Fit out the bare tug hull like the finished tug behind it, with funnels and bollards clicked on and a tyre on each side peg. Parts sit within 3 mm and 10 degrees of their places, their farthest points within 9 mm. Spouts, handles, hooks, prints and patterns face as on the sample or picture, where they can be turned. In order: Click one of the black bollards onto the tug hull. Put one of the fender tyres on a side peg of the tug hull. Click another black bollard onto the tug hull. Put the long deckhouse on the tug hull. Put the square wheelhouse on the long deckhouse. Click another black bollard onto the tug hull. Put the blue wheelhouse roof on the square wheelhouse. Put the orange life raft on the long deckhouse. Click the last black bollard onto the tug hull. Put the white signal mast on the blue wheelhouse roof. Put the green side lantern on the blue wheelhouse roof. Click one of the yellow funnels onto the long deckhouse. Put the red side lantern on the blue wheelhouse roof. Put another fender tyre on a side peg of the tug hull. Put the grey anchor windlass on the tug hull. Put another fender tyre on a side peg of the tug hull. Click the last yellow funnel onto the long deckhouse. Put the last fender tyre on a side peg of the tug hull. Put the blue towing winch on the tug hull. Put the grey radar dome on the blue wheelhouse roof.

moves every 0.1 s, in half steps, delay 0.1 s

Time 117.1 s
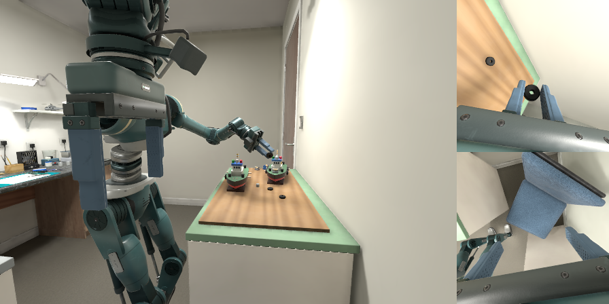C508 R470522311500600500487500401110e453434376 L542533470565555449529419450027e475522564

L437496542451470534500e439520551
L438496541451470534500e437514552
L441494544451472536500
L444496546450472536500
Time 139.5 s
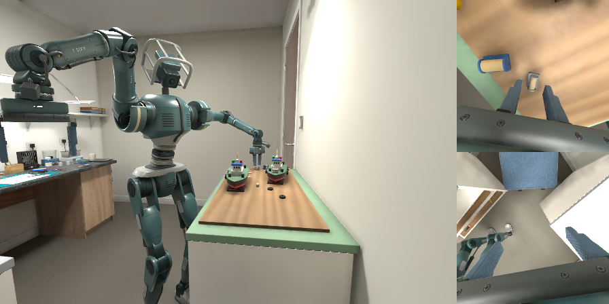C508 R390522370500600500438500421110e409435435 L550573606500600500424500435037e492488644

hold
L500512500500498500500
L500522500
L502530499
L500530500
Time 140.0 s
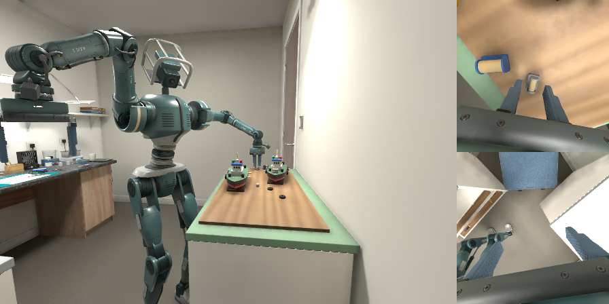C508 R390522370500600500438500421110e409435435 L550576606500600500424500434037e494488643

L500522500
L500514500
L500508500
hold
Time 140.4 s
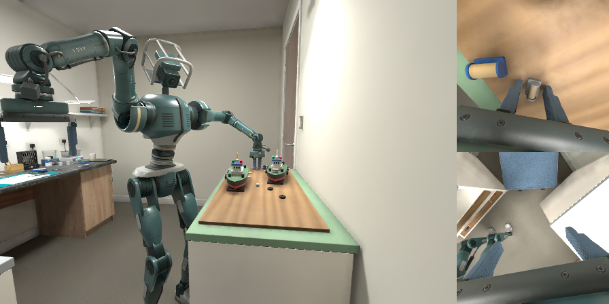C508 R390522370500600500438500421110e409435435 L550580606500600500424500435037e495489642

hold
L500500500500500500463
hold
hold
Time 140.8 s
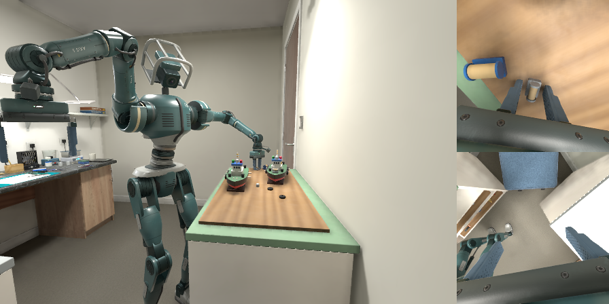C508 R390522370500600500438500421110e409435435 L550580606500600500424500434028e495489642

hold
hold
hold
hold
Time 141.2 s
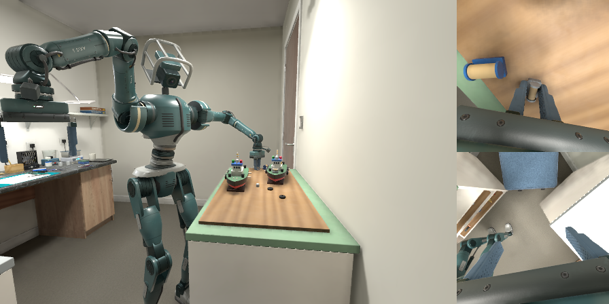C508 R390522370500600500438500421110e409435435 L550580606500600500424500434021e495489642

hold
L499478498
L498454492
L491432475500498500500
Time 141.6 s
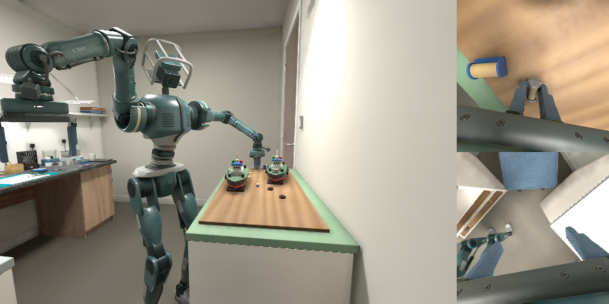C508 R390522370500600500438500421110e409435435 L550576606500600500424500435021e494488643

L484422457500494500500
Re500498500 L479422437500492500500e493506504
L474428424498490501500
L471438415498488501500
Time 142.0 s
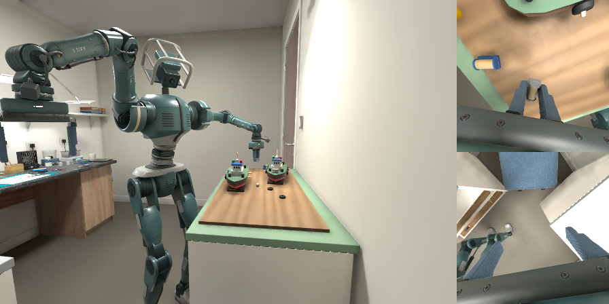C508 R390522370500600500438500421110e409435435 L546560594501600499428500431021e492489644

L468446409501486502500
L467450405501484502500
L466454403501484502500
L464456402498482501500
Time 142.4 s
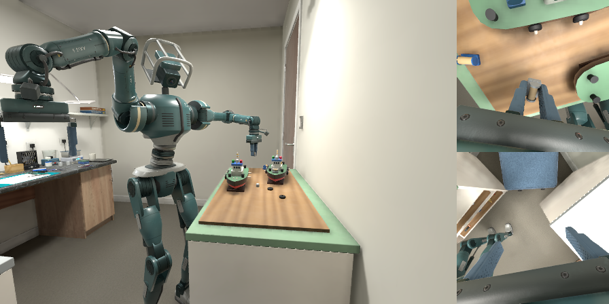C508 R390522370500600500438500421110e409435435 L539549574500600500436500423021e501488639

L464460402498482501500
L463462400500482500500e565490441
Re499496498 L465464400500482500500e568482430
L465466400500480500500
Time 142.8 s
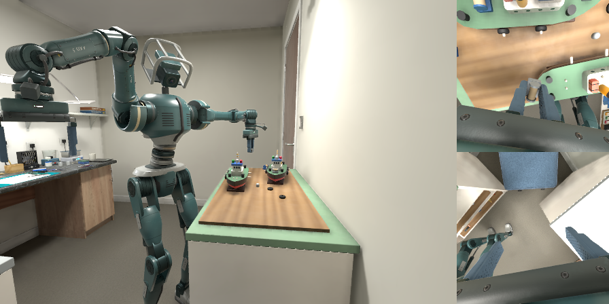C508 R390522370500600500438500421110e409434435 L531540553501600500447500416021e514486626

L466468402501480502500
L463470400499480502500
L463472398498482501500
L462478396500482500500e543476398
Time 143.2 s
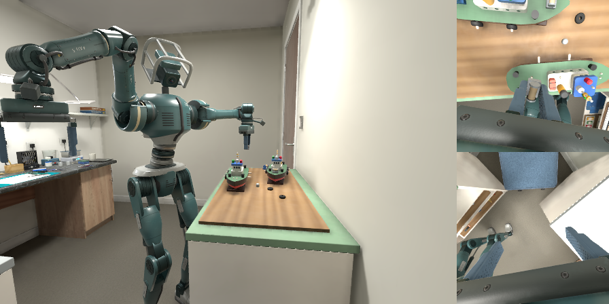C508 R390522370500600500438500421110e409434435 L523534532500600500459500409021e526483607

L464482396500482500500
L464490396500482500500
L462500396498482501500
L463516398498484501500
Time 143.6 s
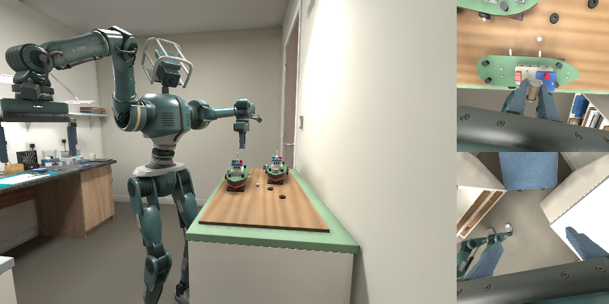C508 R390522370500600500438500421110e409434435 L516532510500600500471500404021e532479583

L466532403498484501500
L470556417499486498500
L475576430499488498500e492524422
Re500500500 L484590455498490501500e492536448
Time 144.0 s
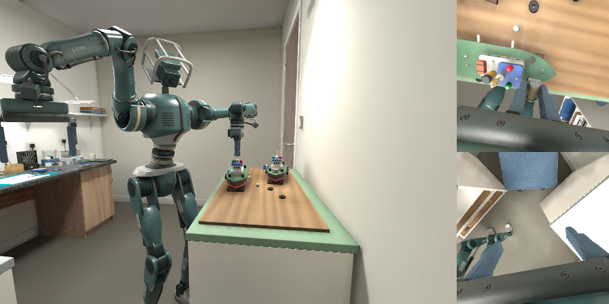C508 R390522370500600500438500421110e409434435 L509540493500600501480501402021e532481567

L491592475498490501500
L496580491
L499562498
L500532500
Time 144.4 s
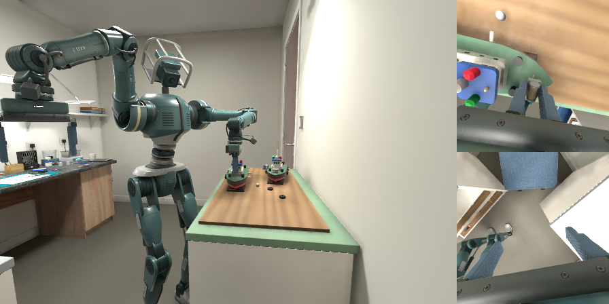C508 R390522370500600500438500421110e409434435 L508559488500600500486500401021e531491558

hold
hold
hold
L502504501501500502500
L502510501
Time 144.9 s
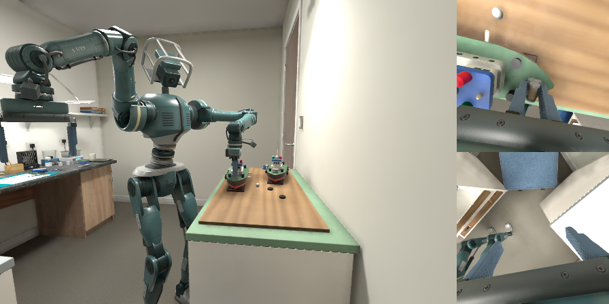C508 R390522370500600500438500421110e409434435 L508560488500600500486500401021e531492558

L501516502501500502500
L498518501
L498520501
L499522502
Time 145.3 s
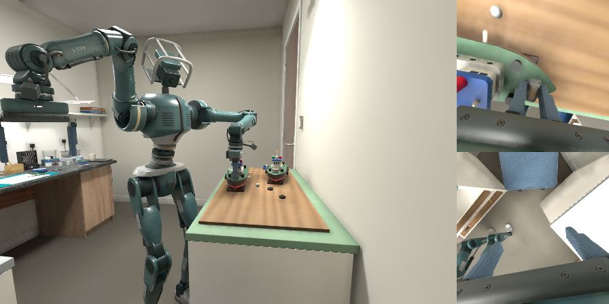C508 R390522370500600500438500421110e409434435 L508564488499600500486500401021e531494558

hold
hold
hold
hold
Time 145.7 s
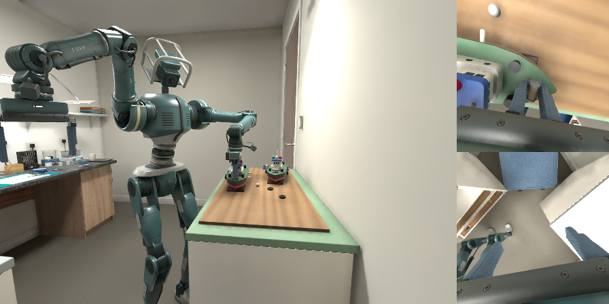C508 R390522370500600500438500421110e409434435 L508564488499600500486500401021e531494558

hold
L501506502
L502500499500500500510
L502498499500500500507
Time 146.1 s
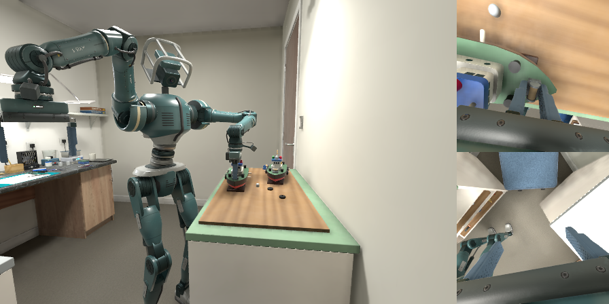C508 R390522370500600500438500421110e409434435 L508564488499600500486500401021e531494558

hold
hold
L500496500500500500508
L500478500
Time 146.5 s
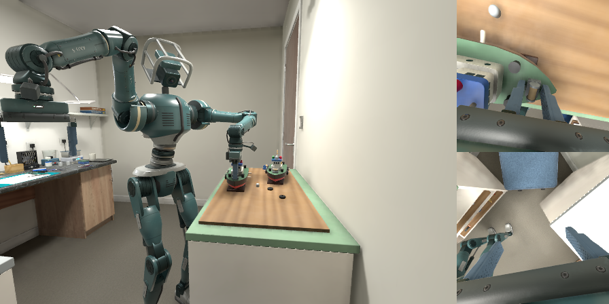C508 R390522370500600500438500421110e409434435 L508564488499600500486500401028e531494558

L505460497499500498500
L531458485499498490500
L561468473500494477507
L587494462500492461500
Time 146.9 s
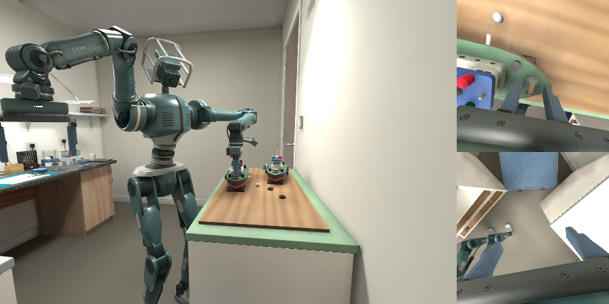C508 R390522370500600500438500421110e409434435 L512557486505600499487500401041e530489557

L603516458501490448500e486484448
L607528457499490440500
L605528458498490436500
L603532458498490436500
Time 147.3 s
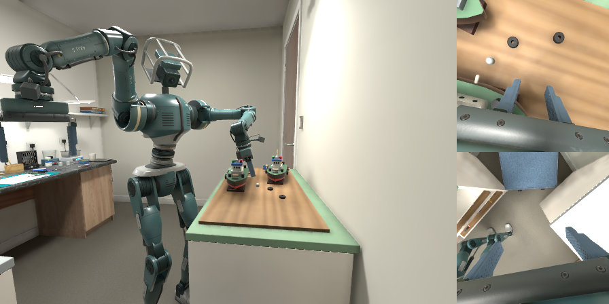C508 R390522370500600500438500421110e409434435 L530559479535593501494504400043e528487548

L603532458496490437500
L595536460493494444500
L584542465494496452500
L557544474496498468500
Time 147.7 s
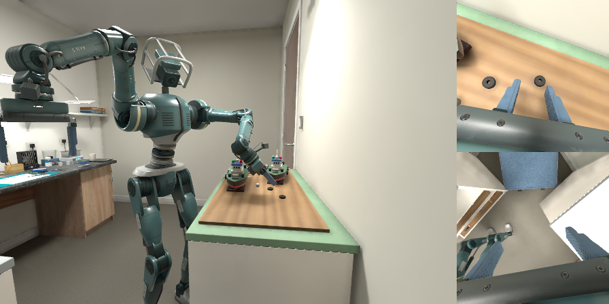C508 R390522370500600500438500421110e409434435 L554567470574567503503502400043e519497533

L531542485497498482500
L513526494498500492500
hold
L500502500
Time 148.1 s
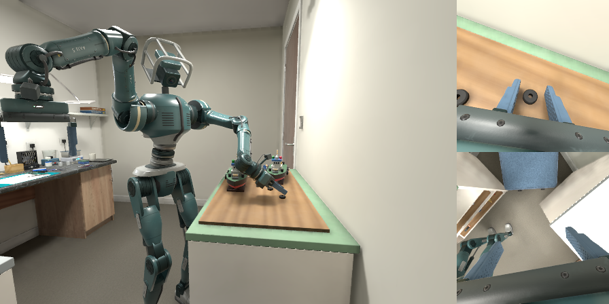C508 R390522370500600500438500421110e409434435 L560573467582558503504500400043e515503529

hold
hold
hold
L498512499
L498522499
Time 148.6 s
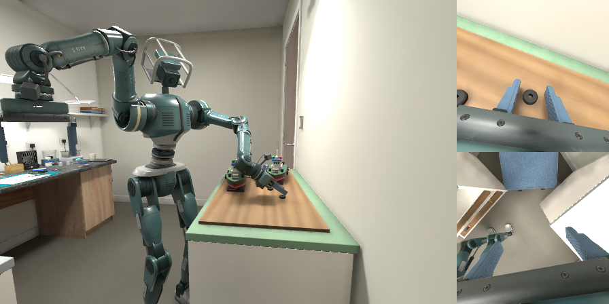C508 R390522370500600500438500421110e409434435 L560574467582558503504499400043e515504529

L498524499502500499500
L500516500
L500510500
hold
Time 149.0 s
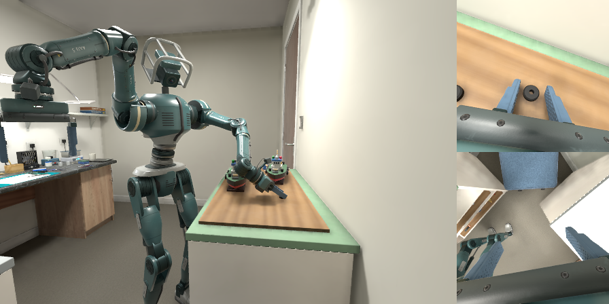C508 R390522370500600500438500421110e409434435 L560578467582557504504500400043e514506528

hold
L500500500500500500460
L500500500500500500460
L500500500500500500462
